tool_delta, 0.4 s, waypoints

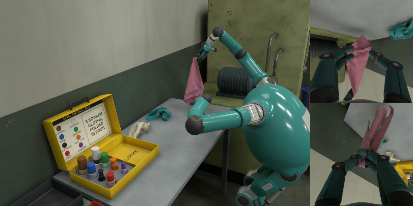R 291 370 1763, -52 80 28, 13 40 -91, 0, tips 0 -3 145, 12 2 147, -12 3 145. L 257 631 1543, -4 47 88, -100 0 -5, 35, tips 0 27 145, 12 -26 147, -12 -25 146. Base. Camera 1643, -2 37 93, 100 6 0

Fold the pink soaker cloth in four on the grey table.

R500503500495503533500t500531478i500474484m500478486 L500501500500500500499t500500500i500500500m500500501 B501500500
